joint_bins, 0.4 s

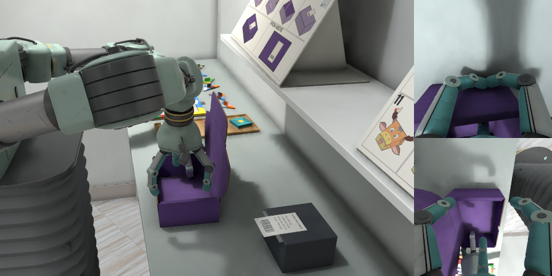R joints 114 27 -113 110 -93 78 83, 449 -74 874, -1 11 -99, -88 48 6, 111, tips 0 -63 146, 55 31 147, -55 32 146. L joints 83 33 -90 110 -139 107 77, 488 130 771, 14 2 -99, 83 54 13, 7, tips 0 14 130, 1 2 131, -17 -9 131. Torso joints 235. Base. Camera 388 -908 1386, 13 89 -44, 99 -14 1

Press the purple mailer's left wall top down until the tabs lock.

127 137 133 134 133 121 128 199 128 128 128 128 128 128 128 128 128 128 128 128 128 128 128 128 14 128 130 129 130 127 131 126 126 130 128 128 128 128
